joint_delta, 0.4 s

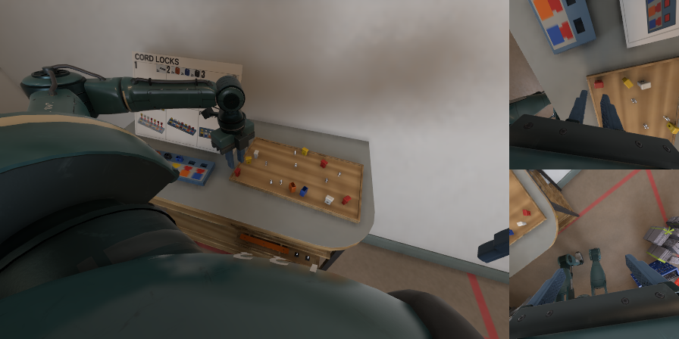R joints 98 50 -76 125 -74 103 -103, 343 -176 1032, 0 0 -100, 0 -100 0, 110. L joints 65 77 -75 116 82 -84 -60, 375 358 857, -1 -1 -100, 99 -15 -1, 25. Torso joints 355. Base. Head 40 48. Camera 90 50 1281, 52 43 -74, 64 -77 0

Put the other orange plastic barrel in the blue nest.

R501500501500501500500500 L548312469467472451488500
